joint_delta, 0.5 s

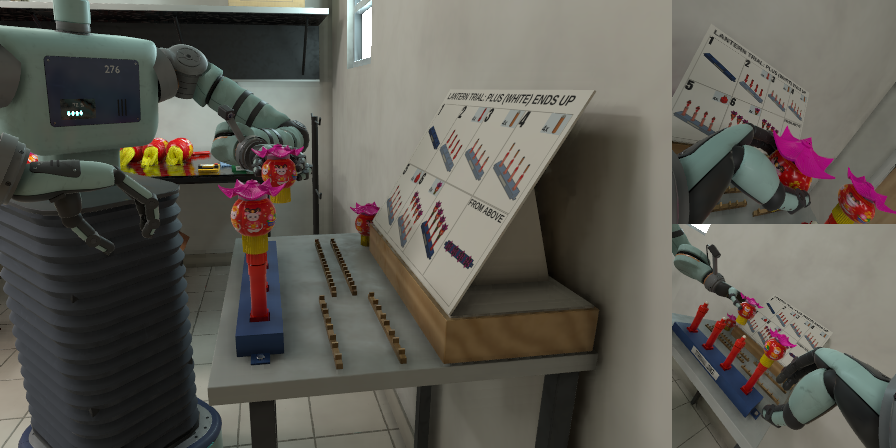R joints 92 60 -108 55 -12 68 75, 622 -247 957, -2 45 -89, 47 79 39, 30, tips 13 18 105, 18 60 105, 4 61 105. L joints 51 41 -57 116 140 77 -41, 569 45 981, 64 -74 -21, -76 -65 -1, 50, tips 12 -8 104, 18 -70 105, 3 -71 105. Torso joints 230. Base. Camera 1096 -492 1107, -58 76 -28, 79 61 0

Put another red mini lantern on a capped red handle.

R501502500503500499501499t500499500i500499500m500500500 L575400485386566445487485t500488499i499506499m500504499 B500500500
